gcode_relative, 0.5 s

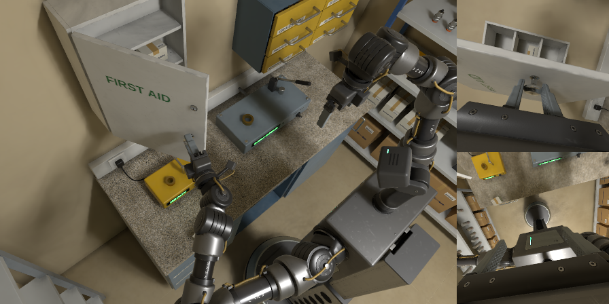R 317 21 767, 0 0 -100, 0 -100 0, 110. L 566 339 604, 96 -27 0, 0 0 -100, 33. Camera 144 634 1445, 33 -38 -87, -65 -76 9

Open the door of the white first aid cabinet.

T1 G91 G1 X0.0 Y0.1 Z0.0
T2 G91 G1 X-27.8 Y100.0 Z0.0 A0.2 B0.0 C3.9 S29.5
